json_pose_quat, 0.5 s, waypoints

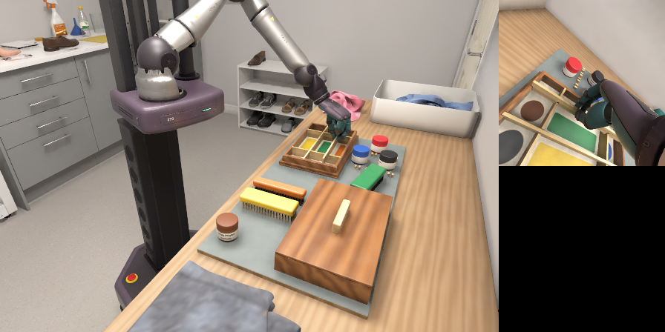R 360 480 868, 7 1 -100, 91 40 7, 0, tips 15 38 124, 23 53 125, 6 53 125, -10 43 56, -22 41 51. Base. Camera 963 -409 1359, -66 55 -51, 64 77 0
{"arm": {"position": [0.360, 0.480, 0.868], "rotation": [0.028, 0.547, 0.836, 0.022], "gripper": 0.000, "thumb": [0.015, 0.038, 0.124], "index": [0.023, 0.053, 0.125], "middle": [0.006, 0.053, 0.125], "ring": [-0.010, 0.043, 0.056], "little": [-0.022, 0.041, 0.051]}, "base": [0.000, 0.000, 0.000]}

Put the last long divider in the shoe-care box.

{"arm": {"position": [0.359, 0.481, 0.865], "rotation": [0.032, 0.547, 0.836, 0.021], "thumb": [0.016, 0.053, 0.118], "index": [0.022, 0.046, 0.122], "middle": [0.006, 0.046, 0.122], "ring": [-0.010, 0.044, 0.055], "little": [-0.021, 0.041, 0.051]}}
